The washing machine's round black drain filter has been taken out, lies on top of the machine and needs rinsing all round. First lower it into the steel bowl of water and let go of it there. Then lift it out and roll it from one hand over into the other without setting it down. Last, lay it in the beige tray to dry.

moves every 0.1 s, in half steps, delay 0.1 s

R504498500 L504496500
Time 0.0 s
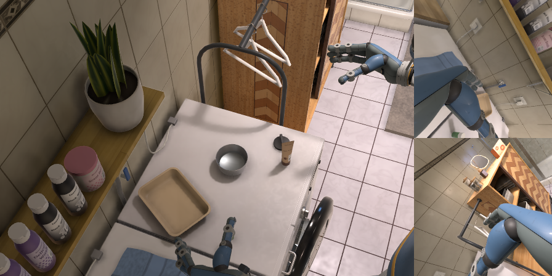C555 R595843564402516493496518598153t526483696i537667699m507668700r478668694e634744488 L471857405489521597590460518153t526517696i537333699m507332700r478331694e558777267

R504498502
Ri501500500m501500500r500484502
R504498502i503500500m502500500r500434490
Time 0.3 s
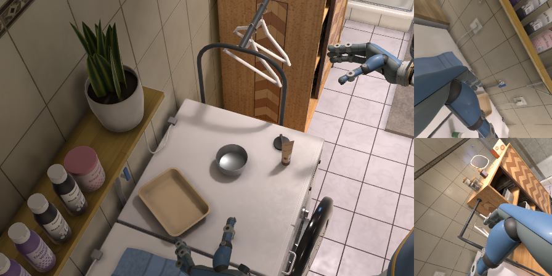C555 R595843564402516493496518598153t526483696i537667699m507668700r478668694e634744488 L471857405489521597590459518153t526517696i537333699m507332700r478331694e558777267

Ri504500500m503500500r502406454
Rm503500500r504418417
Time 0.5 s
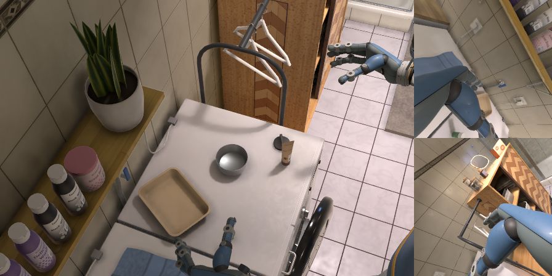C555 R595843564402516493496518598153t526483696i539667699m508668700r478624692e634744488 L471857405489521597590459518153t526517696i537333699m507332700r478331694e558777267

Ri502501500r504461425
hold
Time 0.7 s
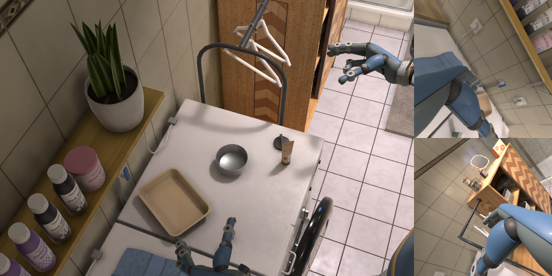C555 R595843564402516493496518598153t526483696i541667698m511668700r481564619e634744488 L471857405489521597590459518153t526517696i537333699m507332700r478331694e558777267

hold
Rt500501500i500496501m500499500r500500497
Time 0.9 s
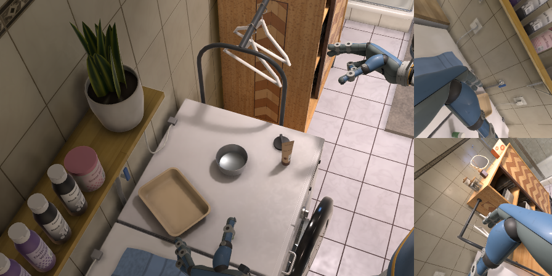C555 R595843564402516493496518598153t526482696i542668698m511668700r482564608e634744488 L471857405489521597590459518153t526517696i537333699m507332700r478331694e558777267

R500502500504498498500t500509502i500488501m500491500
R496506498508494495500t500513502i500486501m500488500
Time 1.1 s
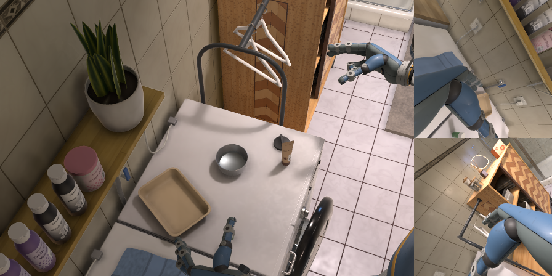C555 R595843564402516493496518598153t526482696i542665699m511667700r482564607e634744488 L471857405489521597590459518153t526517696i537333699m507332700r478331694e558777267

R489514495513488493500t500514501i500488500m500488500
R483520491517484488500i500489500m500488500
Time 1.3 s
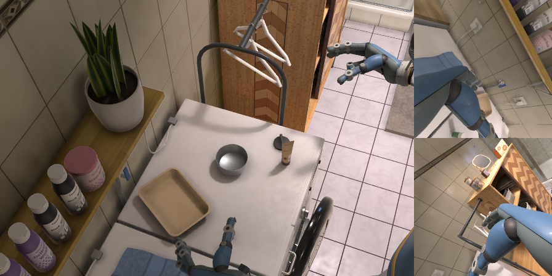C555 R595844564402518492495515599139t526491698i542654700m511658700r482564607e633744488 L471857405489521597590459518153t526517696i537333699m507332700r478331694e558777267

R477526488523480486500t500505500i500488500m500488500
R473530486526478482500i500488500m500488500e451546496
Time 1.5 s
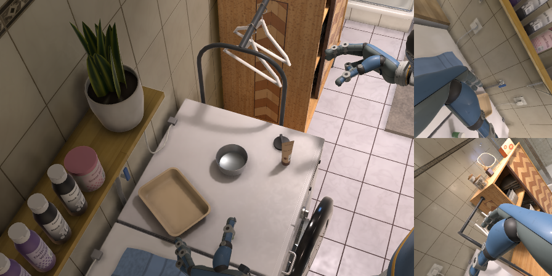C555 R592847562404524487488508599121t527500700i541645700m511649700r482564607e630748489 L471857405489521597590459518153t526517696i537333699m507332700r478331694e558777267

R470532485528476481500t500503498i500489500m500488500e447550493
R468530485528476481500t500510500i500488500m500488500e447550489
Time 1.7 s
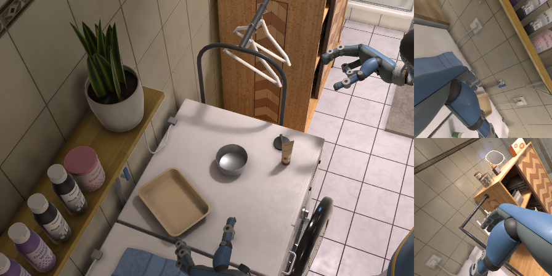C555 R590850561406529483483502599117t527499698i541640700m511644700r482564607e628750489 L471857405489521597590459518153t526517696i537333699m507332700r478331694e558777267

R468532485528476481500t500511500i500488500m500488500e451548486
R468530485528476481500t500511500i500488500m500488500e454546484
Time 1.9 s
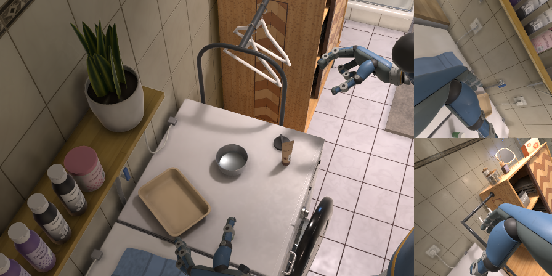C555 R587853559409536479476495597103t527505698i541632700m511636700r482564607e624754489 L471857405489521597590459518153t526517696i537333699m507332700r478331694e558777267

R468532483528476481500t500510500i500488500m500488500e456546480 L504496502
R468532483528476481500t500511500i500488500m501488500e460544478
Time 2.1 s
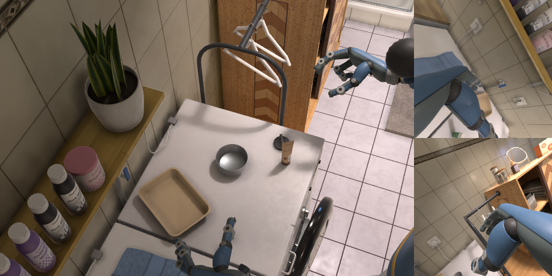C555 R585856558413543476468488594089t527511698i541625700m511628700r482564607e620758487 L471857405489521597590459518153t526517696i537333699m507332700r478331694e558777267

R466532483530476481500t500511500i500488500m501488500e472530482
R466532483530476481500t500511500i500488500m500488500e487512489
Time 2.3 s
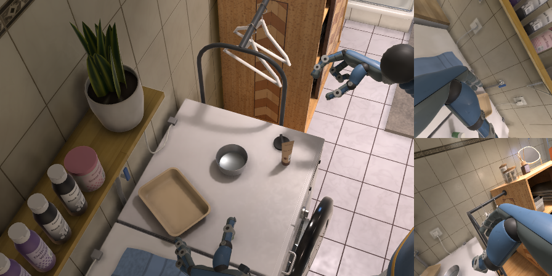C555 R582860556418550474460482590075t527518698i541617700m511621700r482564607e617761485 L471857405489521597590459518153t526517696i537333699m507332700r478331694e558777267

R466532483528476481500t500511500i500489500m500488500e499498494
R468532485528476479500t500511500i500494500m500489500e503494494
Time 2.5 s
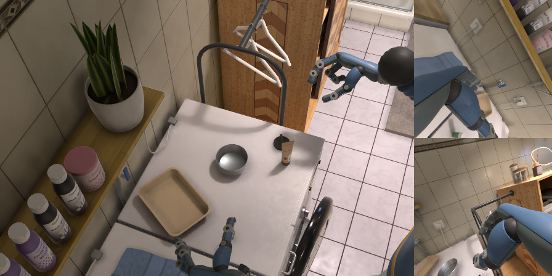C555 R579863554423557472452476585061t527525698i541610700m511613700r482564607e615762484 L471857405489521597590459518153t526517696i537333699m507332700r478331694e558777267

R468532483528476479500t500511500i500496500m500495500e505492491
R466532483530476479500t500512500m500496500e503492490
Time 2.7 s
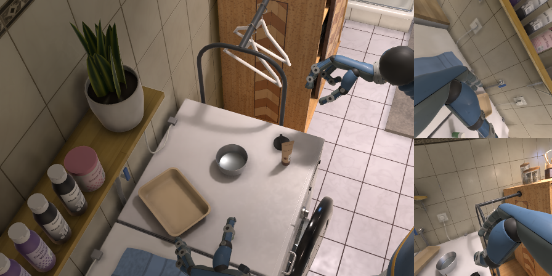C555 R576867553429564472445473579049t527531698i541606700m511606700r482564607e616762484 L471857405489521597590459518153t526517696i537333699m507332700r478331694e558777267

R466532481530476481500t500512500e503492488
R466532481530474479500t500503499i500498499m500497499r500501499e501492486
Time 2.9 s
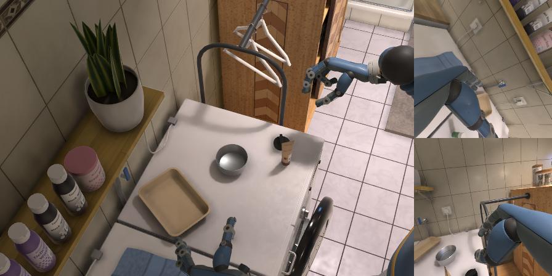C555 R573870551435571473437470571040t527538698i541604700m511605700r482564607e616760483 L471857405489521597590459518153t526517696i537333699m507332700r478331694e558777267

R466532481530476479500t500509497i500495498m500495498r500501496e503494486
R466532481530476481500t500502500i500499500m500499500r500501500e501492484
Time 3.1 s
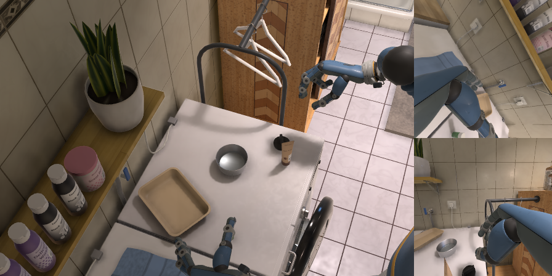C555 R570874549442577475430468563035t527542698i541603699m511603699r482565606e617759482 L471857405489521597590459518153t526517696i537333699m507332700r478331694e558777267

R466532481530476481500t500508499i500498500m500498500r500500498e501494484
R466532481530476481500t501511498i499496499m500496499r500500495e499496484
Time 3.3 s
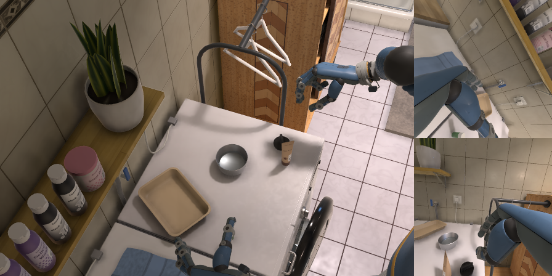C555 R567877548448582478423466555030t527546697i541602699m511602699r482565605e617758481 L471857405489521597590459518153t526517696i537333699m507332700r478331694e558777267

R466532481530476481500t500500501i500502501m500502501r500499501e499496484
R466534481530476481500m500504501e499498484
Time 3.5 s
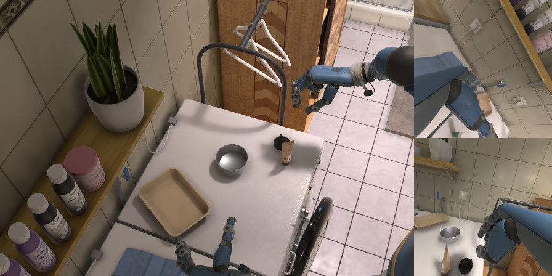C555 R564881546455587482417467546021t527552696i541599698m511599698r482565602e618757479 L471857405489521597590459518153t526517696i537333699m507332700r478331694e558777267

R464534479528476481500t499493502i501505501e497500484
R466534479528476481500e494502482
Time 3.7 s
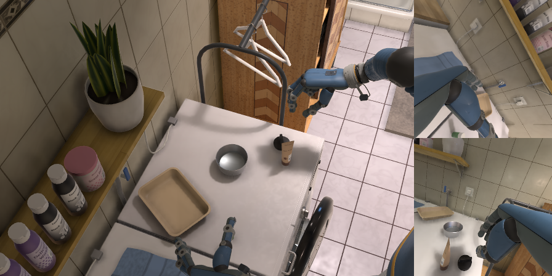C555 R561885544463592488411468534031t527547698i541603700m511604700r482564606e618756477 L471857405489521597590459518153t526517696i537333699m507332700r478331694e559777267

R466536479530474481500e492504483
R466538479530474481500e491506485
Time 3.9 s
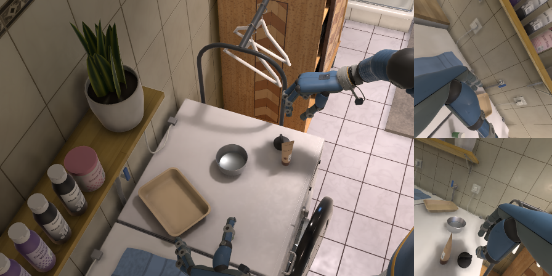C555 R558888543469595493407471524032t526546698i542604700m511604700r482564606e618756475 L471857405489521597590459518153t526517696i537333699m507332700r478331694e559777267

R466542479530474481500e489510487
R464546479530476481500e487512489
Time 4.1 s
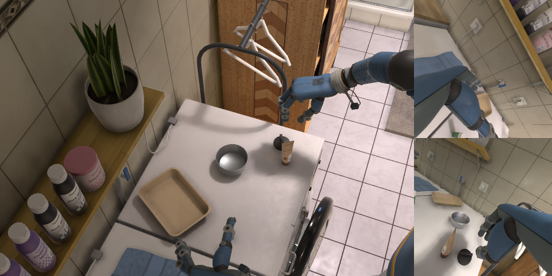C555 R556891542474596498405474517032t526546698i542604700m511604700r482564606e618756475 L471857405489521597590459518153t526517696i537333699m507332700r478331694e559777267

R466554479530476481500e488514499
R466560479528476481500e489518511
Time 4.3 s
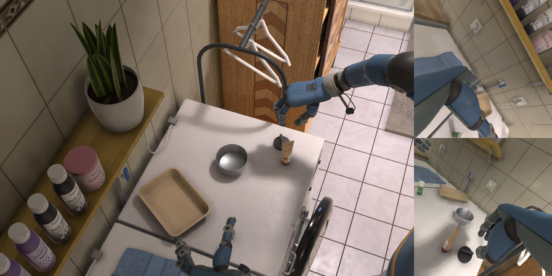C555 R552896540480598505402479507032t526546698i542604700m511604700r482564606e617756473 L471857405489521597590459518153t526517696i537333699m507332700r478331694e559776267

R470570483525478486500e489522529
R473572488521482488500e488528543
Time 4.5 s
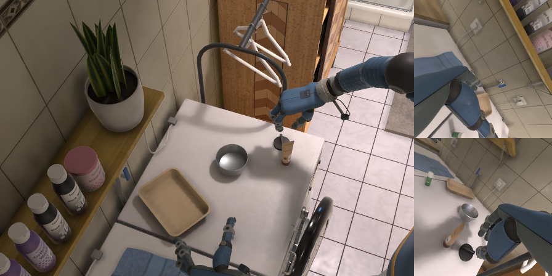C555 R549901539485598512401485498032t526546698i542604700m511604700r482564606e617757473 L471857405489521597590459518153t526517696i537333699m507332700r478331694e558776267

R484564495513488493500e493526555
R492548499508494497500e499522556
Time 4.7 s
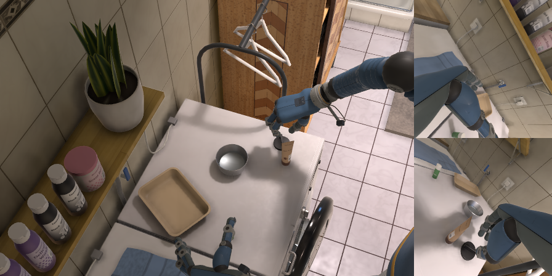C555 R547908538488598518401490492032t526546698i542604700m511604700r482564606e616759476 L471857405489521597590459518153t526517696i537333699m507332700r478331694e559776267

R500528500e500516544
hold
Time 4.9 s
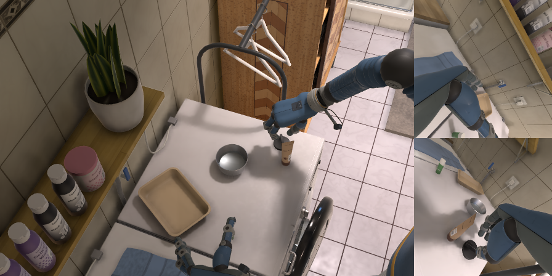C555 R546912538489597520401491490032t526546698i542604700m511604700r482564606e616760480 L471857405489521597590459518153t526517696i537333699m507332700r478331694e559776267

hold
hold
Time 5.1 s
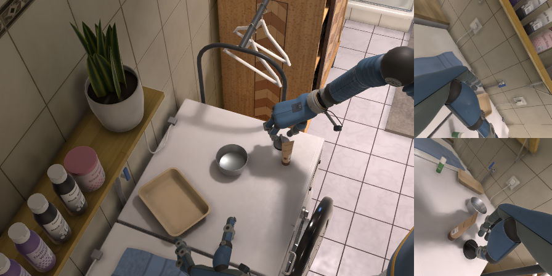C555 R546913538489597520401491491032t526546698i542604700m511604700r482564606e616760482 L471857405489521597590460518153t526517696i537333699m507332700r478331694e559776267

hold
hold
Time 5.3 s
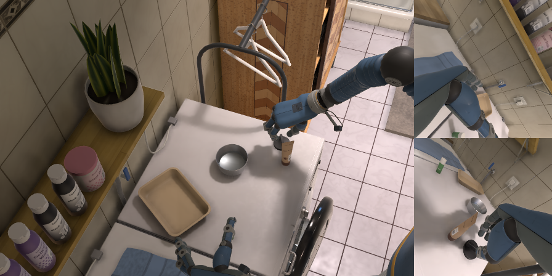C555 R546913538489597520401490490032t526546698i542604700m511604700r482564606e616760483 L471857405489521597590459518153t526517696i537333699m507332700r478331694e559776267

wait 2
R506496501
R506494501
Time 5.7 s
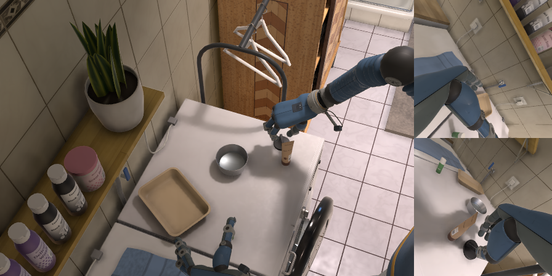C555 R546913538488597520401490491032t526546698i542604700m511604700r482564606e616760483 L471857405489521597590459518153t526517696i537333699m507332700r478331694e558776267

hold
hold
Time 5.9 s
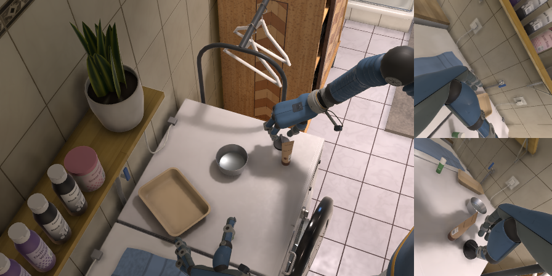C555 R547913538488597520401490491032t526546698i542604700m511604700r482564606e616760483 L471857405489521597590459518153t526517696i537333699m507332700r478331694e558776267

hold
R502512502t500504500i500497500m500496500
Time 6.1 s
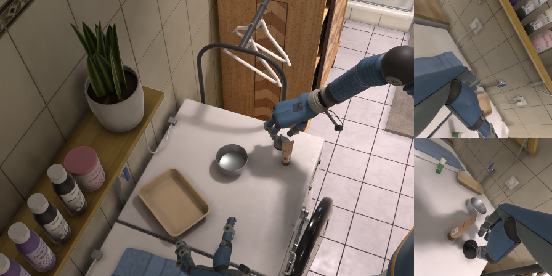C555 R547913538488597520401490491032t526546698i542604700m511604700r482564606e616760483 L471857405489521597590459518153t526517696i537333699m507332700r478331694e558776267

R500528504t500505500i500496500m500495500
R500546504i500496500
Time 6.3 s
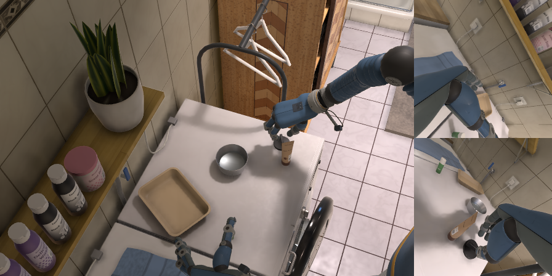C555 R547914538489597520401490491029t527547698i542603700m511603700r482564606e616760483 L471857405489521597590459518153t526517696i537333699m507332700r478331694e558776267

R498554504i500499500
R500550504t500506499i499497500m500497499r500501497
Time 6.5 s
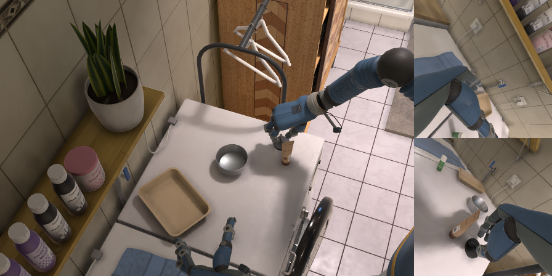C555 R546918539489597520401491491023t527550698i542600700m511600700r482564606e614763484 L471857405489521597590459518153t526517696i537333699m507332700r478331694e558776267

R500540502t500504500i500496500m500495500r500500501
R502522500t500504500i500495500m500495500r500500501
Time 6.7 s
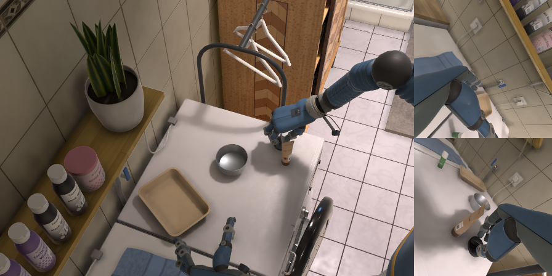C555 R546923539489597520401490491020t527553698i541599700m511598699r482565605e612767485 L471857405489521597590459518153t526517696i537333699m507332700r478331694e558776267

Rt500502500i500495500m500496500
R504502500t500503500i500495500m500495500
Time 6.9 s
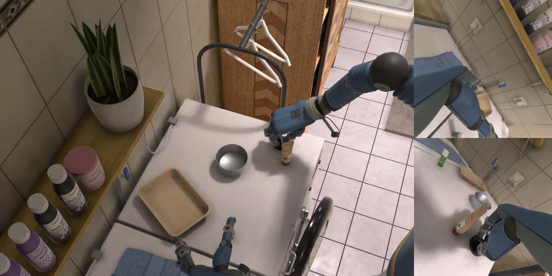C555 R546925539489597520401490491014t526555698i542596700m511595700r482564606e611769486 L471857405489521597590459518153t526517696i537333699m507332700r478331694e559776267

Ri500495500m500495500
Rt501503500i500495500m500495500
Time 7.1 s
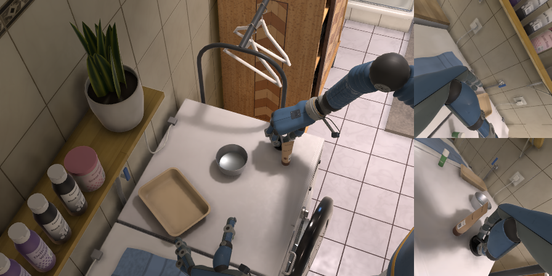C555 R546925539489597520401490490010t526556698i542593700m511592700r482564606e611769486 L472857405489521597590459518153t526517696i537333699m507332700r478331694e559776267

Rt501504500i500495500m500500499
R504502502t501501500i500499500m500498499
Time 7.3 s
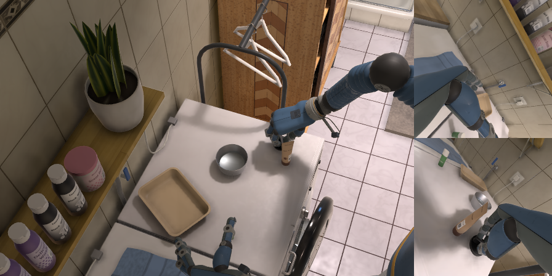C555 R546925539489597520401490490008t526556698i542591700m511591700r482564606e611769486 L471857405489521597590459518153t526517696i537333699m507332700r478331694e558776267

Rt501506498i499498498m500496498r500501497
R504496502t502510497i499496498m499493498r500500495
R502482502500498502500t502512496i499494497
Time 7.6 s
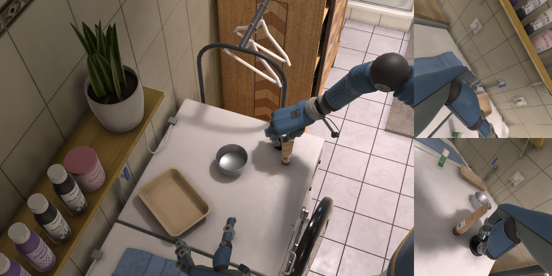C555 R546925539489597520401491490007t526557698i542591700m512591699r482565605e611769486 L471857405489521597590459518153t526517696i537333699m507332700r478331694e558776267

R494462499500496502500r500500495
R482438496500494502500i499494498r500500495
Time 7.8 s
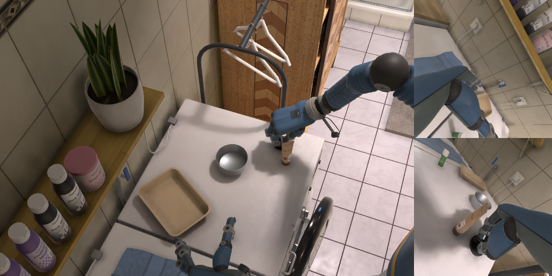C555 R546924539489597520401490490006t526558697i542590699m511590699r482565602e611769486 L471857405489521597590459518153t526517696i537333699m507332700r478331694e558776267

R459430488500488500500t501510497i499495499e524468504
R430430480498480500500t501508498i499496499m500496498r500501496e519480512
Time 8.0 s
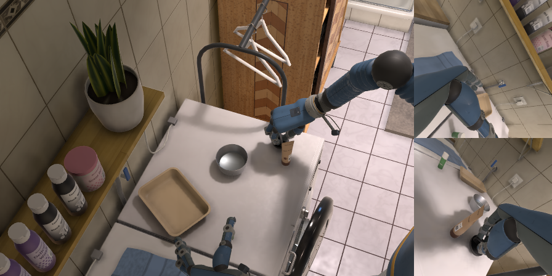C555 R544920539488597520401490489006t526558697i542590699m511590700r482565599e613766485 L471857405489521597590459518153t526517696i537333699m507332700r478331694e559776267

R403442473498472498500t501509498r500501496
R389452468498470500500t501510497i499495498m500495497r500501496
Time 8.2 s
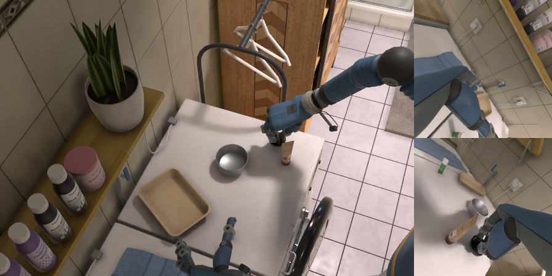C555 R539914537487597519402490484006t526558697i542590699m511590700r482565597e615763485 L472857405489521597590460518153t526517696i537333699m507332700r478331694e559777267

R384462460500468502500t501512497r500501496
R385468452500468504500
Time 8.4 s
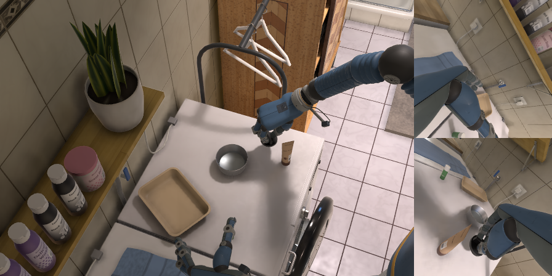C555 R527909533487598517404492473006t526558697i542590699m511590699r482566594e615764487 L471857405489521597590459518153t526517696i537333699m507332700r478331694e559776267

R387468446500468504500r500502498
R386470444500468504500m499494498r500502498
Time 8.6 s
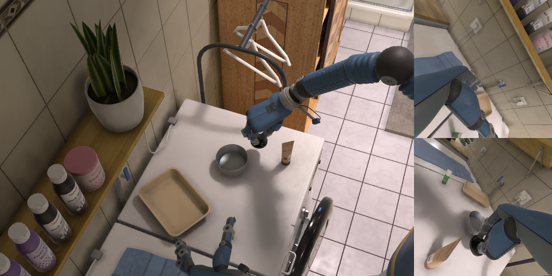C555 R519907530485598516407491465006t526558697i542590699m511590699r482566592e614765487 L471857405489521597590459518153t526517696i537333699m507332700r478331694e559776267

R393478445500470504500
R401492451498472504500
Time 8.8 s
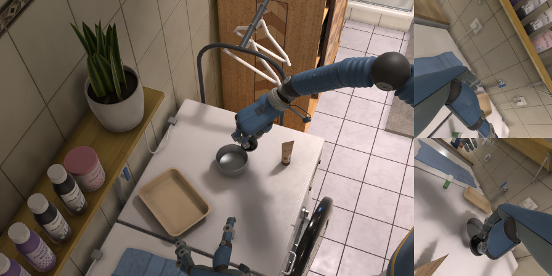C555 R509905525484598515410492457006t526558698i542590699m511590699r482568591e611769485 L471857405489521597590459518153t526517696i537333699m507332700r478331694e559776267

R422508463498478504500
R449522474499486506500
